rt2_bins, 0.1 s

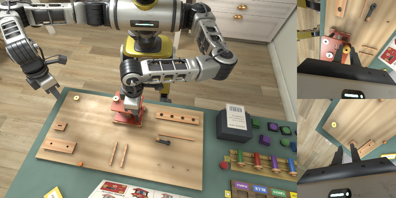R 402 -322 185, 0 0 -100, 64 77 0, 24. L 430 -12 151, 0 0 -100, 100 -6 0, 22. Base. Camera 758 60 742, -53 -4 -84, -7 100 0

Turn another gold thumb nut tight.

0 128 128 128 128 128 128 199 128 128 128 128 126 88 229 128 128 128
